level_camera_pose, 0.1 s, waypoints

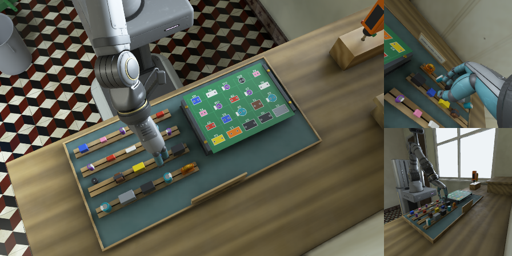R -74 702 236, 0 100 0, 44 0 -90, 23, tips 13 21 105, 20 57 106, 5 58 105. Base. Camera 796, 0 92 38, 100 -1 0
R481675309500600500544500410023t500500500i500500500m500500500 B500500500

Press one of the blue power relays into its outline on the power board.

hold
